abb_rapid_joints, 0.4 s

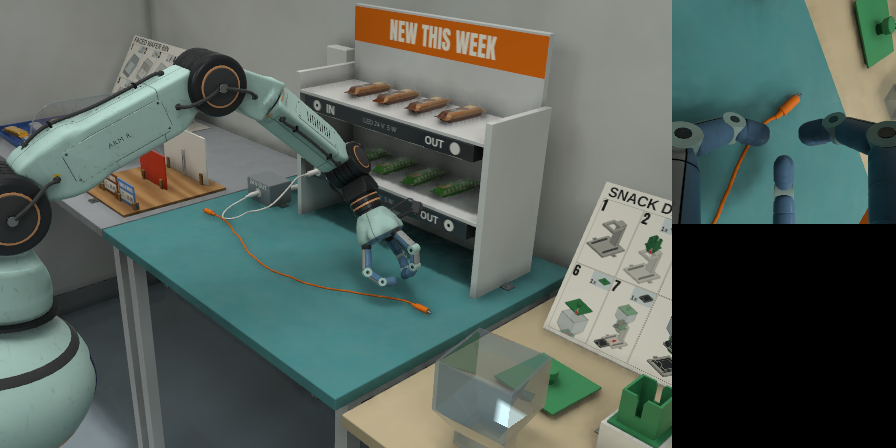R joints 6 52 70 130 -52 -8, 607 -228 52, 5 -63 -77, -83 -46 32, 28, tips 0 -22 133, 19 11 133, -19 11 133. Torso joints 239. Base. Camera -321 -1084 726, 60 69 -41, 75 -66 1
MoveAbsJ [6.3,52.2,69.9,129.9,-52.5,-7.8], vmax, fine, tool0;
g_MoveTo 27.6;
Set_thumb [0.0,-21.7,132.8];
Set_index [19.3,10.7,132.7];
Set_middle [-18.7,10.7,133.0];
Set_torso [239.3];
Set_base [0.0,0.0,0.0];

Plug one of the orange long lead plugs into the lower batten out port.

MoveAbsJ [6.7,53.0,69.5,129.7,-51.8,-8.0], vmax, fine, tool0;
g_MoveTo 27.4;
Set_index [19.4,10.7,132.7];
Set_middle [-18.6,11.3,132.9];
Set_base [-0.1,0.0,0.0];
